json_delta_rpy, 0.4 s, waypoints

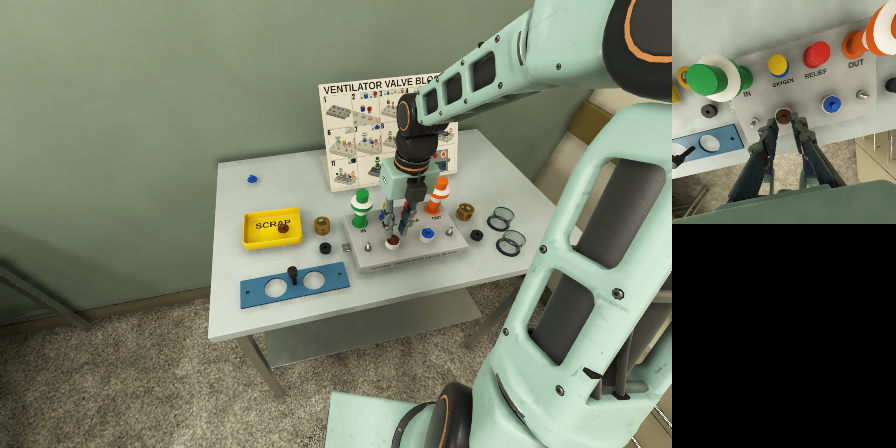R 452 63 97, 0 0 -100, 35 -94 0, 24. Base. Camera -3 145 611, 66 8 -75, 13 -99 0

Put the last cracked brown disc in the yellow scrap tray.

{"arm": {"position": {"x": -0.1, "y": 0.0, "z": -18.1}}}
